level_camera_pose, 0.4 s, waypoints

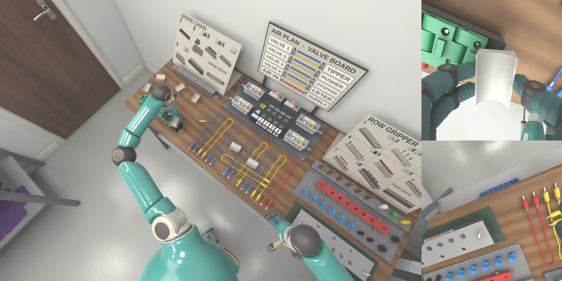R 206 817 -49, 0 100 0, -51 0 86, 126, tips 0 -75 146, 12 74 147, -12 74 147. L -241 938 481, 0 100 -2, 94 -1 -33, 32, tips 0 27 145, 12 -21 146, -12 -22 146. Base. Camera 1905, -5 93 36, 100 6 0
R552704238500600500449500586126t500500500i500500500m500500500 L440734370500600498594499467032t500500500i500500500m500500500 B500500500

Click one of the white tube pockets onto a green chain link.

R551704238 L434735375499600501579501439017t500488496i500509498m500509498 B500499500
